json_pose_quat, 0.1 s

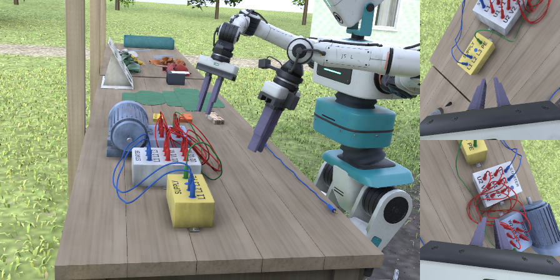R 560 -86 1010, 29 7 -96, 74 -65 17, 22. L 551 316 1012, 32 -8 -94, -78 -59 -21, 22. Base. Camera 1062 1375 1369, -33 -90 -29, -94 32 7
{"right": {"position": [0.560, -0.086, 1.010], "rotation": [0.029, 0.895, 0.420, 0.146], "gripper": 0.022}, "left": {"position": [0.551, 0.316, 1.012], "rotation": [0.038, -0.876, 0.453, -0.162], "gripper": 0.022}, "base": [0.000, 0.000, 0.000]}

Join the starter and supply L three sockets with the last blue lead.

{"right": {"position": [0.496, -0.108, 0.998], "rotation": [0.081, 0.875, 0.476, 0.046]}, "left": {"position": [0.497, 0.305, 0.999], "rotation": [0.099, -0.844, 0.524, -0.063]}}
